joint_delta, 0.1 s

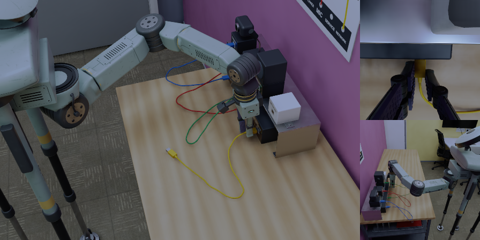R joints -34 101 84 96 83 93 116, 754 -132 46, 10 1 -100, 2 -100 0, 15. Torso joints 579. Base. Camera 388 -1043 1081, 12 69 -71, 97 -23 -6

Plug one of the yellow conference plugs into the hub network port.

R503499502489505497508485 B500500500
